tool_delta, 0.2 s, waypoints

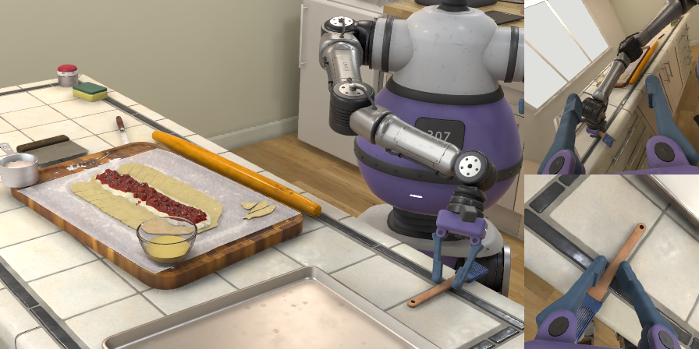R 359 775 1303, -27 81 -52, -89 0 46, 19. L 538 514 1525, -99 7 10, 12 29 95, 100. Camera 797, 1 40 92, 100 -2 0

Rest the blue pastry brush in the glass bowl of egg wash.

R501500499500500500481 L500500500
